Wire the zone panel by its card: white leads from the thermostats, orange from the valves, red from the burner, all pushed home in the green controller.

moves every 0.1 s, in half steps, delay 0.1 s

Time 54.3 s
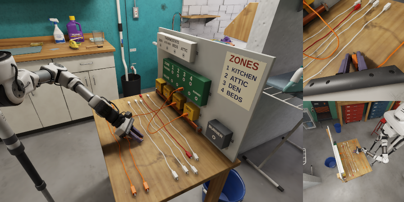C532 R489639395575564487484499401021e371581450

R485512498501500502500e481514493
hold
R489512499
hold
hold
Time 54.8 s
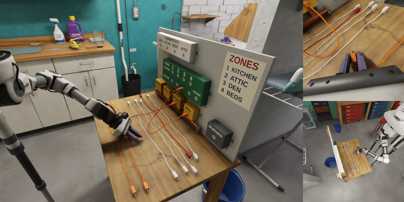C532 R488638395577562487484500401021e368584448

R487508500
R487504500e494496502
Re494500500
R492504500
hold
hold
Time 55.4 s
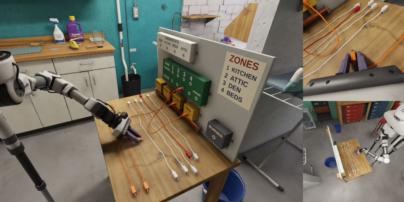C532 R487638395576563487484500401022e367585448

hold
R496504501501500502478
hold
hold
hold
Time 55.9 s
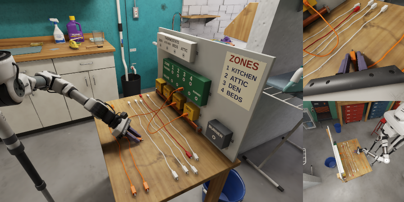C532 R487638394576563487484499401016e367585448

hold
hold
R499492504
R499474504
R495442504500496500500
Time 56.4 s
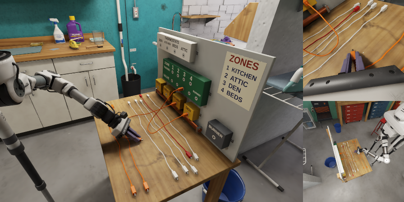C532 R487636395576564487484500401013e367583449

R488414508500490500500e491456511
R489402526500482500500e487452511
R500406552501478497500e486448509
R511418574501476497500e485450507
R517428587499476498500e487454504
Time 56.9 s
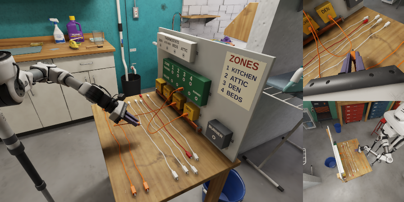C532 R485614405577564499499500400013e363570451

R521436592499474498500e493458504
R522442596501474497500e497456505
R524444597501476497500e503462503
R528444596501476497500e508468504
R534448596499476498500e518470505
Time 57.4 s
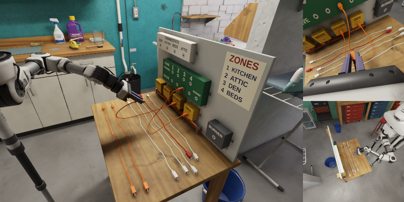C532 R491599429576563516521500402013e363560452

R540454594500474500500
R553464588502474499500
R569478579501476497500
R584490568501480497500e587498508
R593500555502488499500e592496505
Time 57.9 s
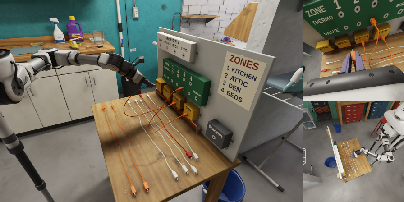C532 R506592451571563532541499409013e378556454

R586504540502494499500e582498499
R568502529
R541504518
R519502507
hold
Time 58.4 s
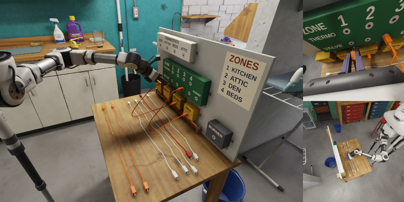C532 R521592459570562534543500410013e392556454

hold
hold
hold
R506498505
R513496507
R518496509
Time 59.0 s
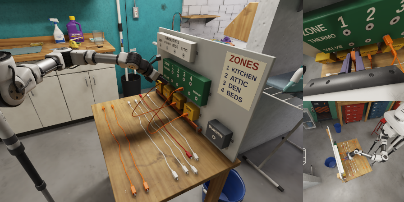C532 R522592459571562534543500410013e393556454

R518498509
R518498509
R514500506
R509500503
hold
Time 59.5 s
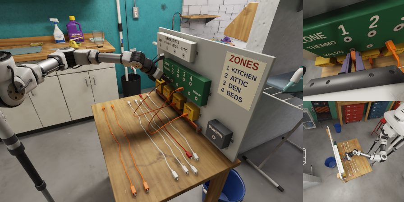C532 R526592461570563534543500410013e396555453

hold
R508500504
R513500507
R517500507
R519498507
R519498507
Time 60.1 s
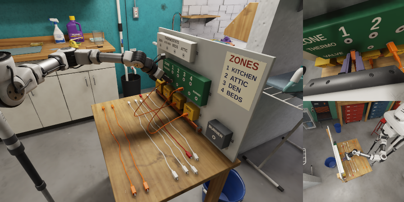C532 R527592462570563534543500410013e398555453

R516498505
R517498507501500496500
hold
hold
R508500504
R500500500
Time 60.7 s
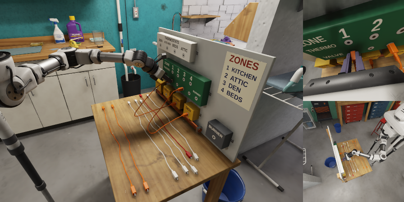C532 R527592462570563533543500410013e398555453

R497500499
hold
hold
R500500500500500500510
R500500500500500500509
hold
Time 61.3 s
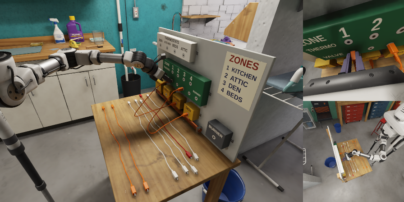C532 R527592462571562534543500410015e397556453

hold
R496498499
R481496491
R461492483
R440488475500490500500
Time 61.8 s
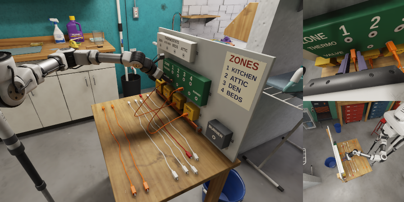C532 R523591460571562534543500410022e394556454

R424490472500478500500e456490506
R421500477500468500500e463492503
R423510489498462501500
R424520499499460503500
R425524503499458503500
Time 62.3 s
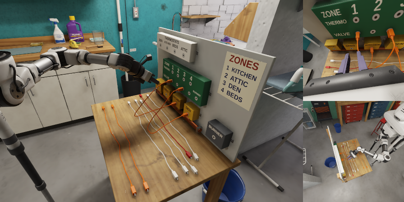C532 R504591456559562551566499425022e385556454

R424528505500458500500
R425528507500458500500
R425530509501458502500
R425530509499458503500
R425532509500458500500e497506499
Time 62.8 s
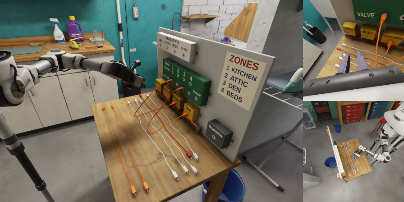C532 R485598457537563568588499453022e382560454

R425532509500458500500
R425530509500458500500
R425532509498458501500
R427534506501460502500
R428534506501460502500
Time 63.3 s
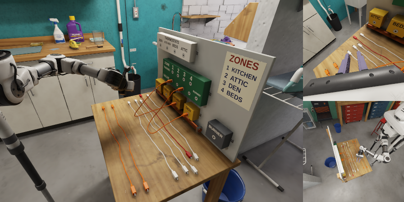C532 R465607459510563577599499488022e379565454

R431538507500458500500
R432540509500458500500e517412507
R436544510500458500500e556302503
R435542512500458500500e561332493
R443550512498456501500e542434493
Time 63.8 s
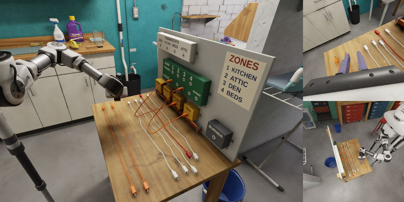C532 R448618461482563575597499524022e386542453

R452560509497462499500e525506499
R468556510498474501500e513524502
R480550509
R494528506500498500500
R499512503
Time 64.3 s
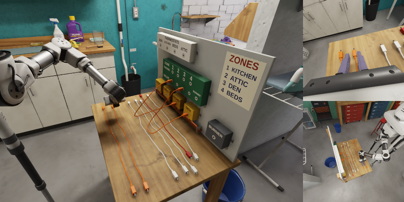C532 R440631463467564570591500543022e390546454

hold
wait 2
R496506508
R493516517500502500500
R488530527
R486540529498504501500
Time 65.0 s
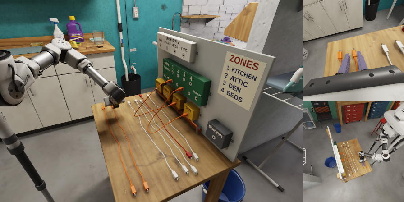C532 R440633465468564570591500542022e388547454

R490540522
R495532512
R499518503
hold
hold
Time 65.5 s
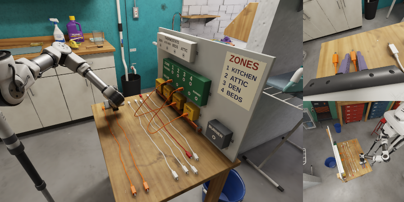C532 R438641469469564570591500540022e387551454

hold
hold
R500502500500500500478
hold
hold
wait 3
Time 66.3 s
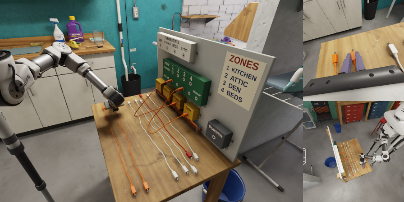C532 R438641469469564570592500540013e387551454

R499490498
R499468498
R503446497500508500500
R508434493500520500500
R518434490500532500500
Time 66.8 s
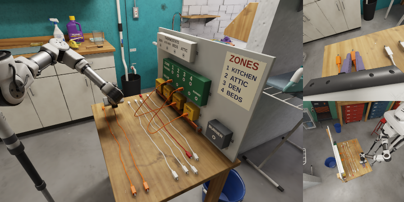C532 R439631468474564572594500534013e384543454

R529442491500538500500
R544456493500540500500
R558468497500540500500
R566478498500540500500
R570486497500540500500
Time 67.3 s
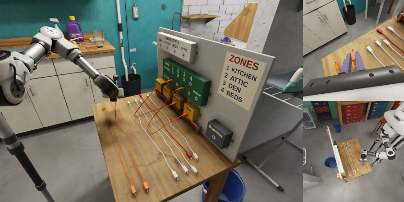C532 R451620467500564576600500500013e382532452

R572490496502542499500e511482494
R570492497502542499500e508482493
R570494497500542500500e497498499
R570496497500540500500e485520507
R571498499500540500500e487518506
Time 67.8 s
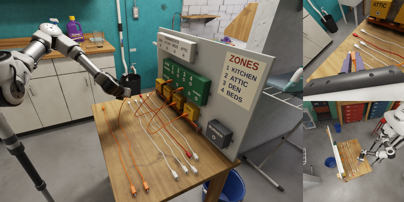C532 R469618466528564572593500464013e383531451

R571498499499540498500
R570496497499542498500
R570498495500542500500
R568498497500540500500
R570500495500540500500e500522506
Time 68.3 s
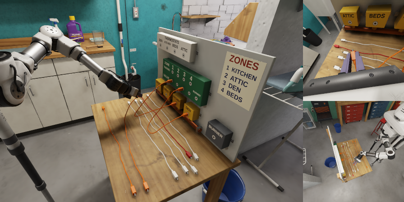C532 R487618465552563557574500433013e384532451

R568500495500540500500
R566502498500542500500
R571504505500538500500e514518504
R574510515500532500500
R570510522499522498500
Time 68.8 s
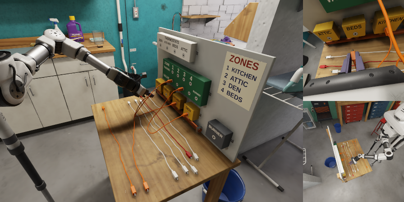C532 R506619466568563537547500412013e388537453

R560508523
R541504516500502500500
R519500509
hold
hold
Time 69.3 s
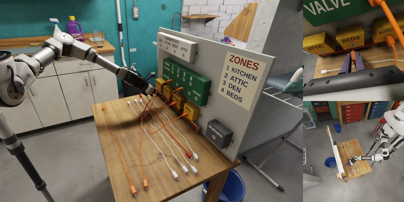C532 R515620470570563533543500410013e395539452

hold
hold
R506502500
R515504500
R517504501e518498497
R518502503
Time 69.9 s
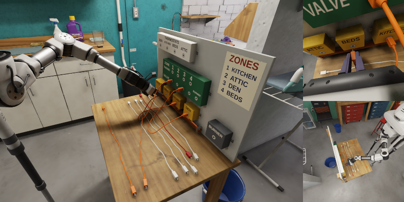C532 R517621470570563533543500410013e398539452

R515500508
R514500506
R514500506
R514498506
R517498507
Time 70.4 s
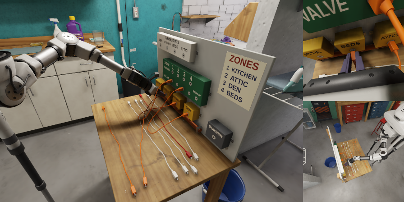C532 R520621471569564533543500410013e401539451

R522496510
R522496510
R519496509
hold
hold
R507498502
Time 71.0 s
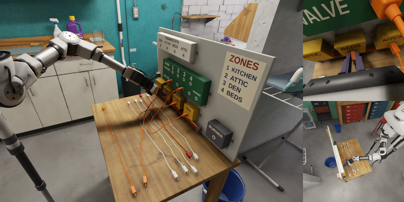C532 R521621472569565533543500410013e403538450

R500500500
R497502499e490506503
hold
hold
hold
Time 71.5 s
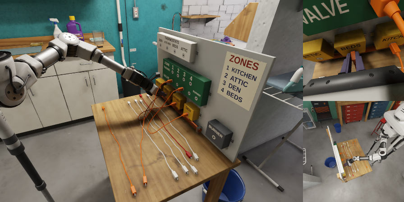C532 R521621472570563534543500410013e402539451

R499500498500500500510
R499500498500500500509
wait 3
R498500501
Re495512504
R500502500e486532509
